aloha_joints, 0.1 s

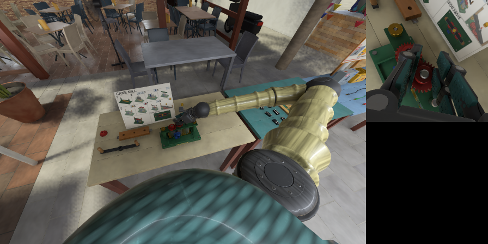R joints 81 83 72 134 41 35 41, 593 -313 187, 59 34 -73, 51 -86 2, 27. Torso joints 799. Base. Head -33 51. Camera 114 -43 842, 53 -34 -78, -54 -84 0
[1.417, 1.453, 1.252, 2.331, 0.715, 0.607, 0.715, 0.24, 0.799, 0.000, 0.000, 0.000, -0.576, 0.889]

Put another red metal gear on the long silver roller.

[1.426, 1.450, 1.232, 2.328, 0.695, 0.598, 0.730, 0.00, 0.798, 0.000, 0.000, 0.000, -0.575, 0.889]
